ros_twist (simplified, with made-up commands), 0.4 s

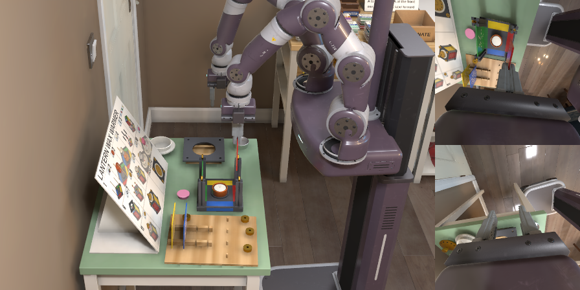R 346 -348 103, 0 0 -100, -100 9 0, 48. L 342 81 230, 0 0 -100, -99 10 0, 2. Base. Camera 552 1551 1213, -9 -82 -56, -100 9 1

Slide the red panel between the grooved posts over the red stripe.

right_twist: {linear: {x: 0.000, y: 0.000, z: 0.000}, angular: {x: 0.00, y: 0.00, z: 0.00}}
right_gripper: {position: 0.048}
left_twist: {linear: {x: -0.018, y: -0.023, z: -0.065}, angular: {x: 0.02, y: -0.01, z: 0.02}}
left_gripper: {position: 0.000}
cmd_vel: {linear: {x: 0.000, y: 0.000}, angular: {z: 0.000}}
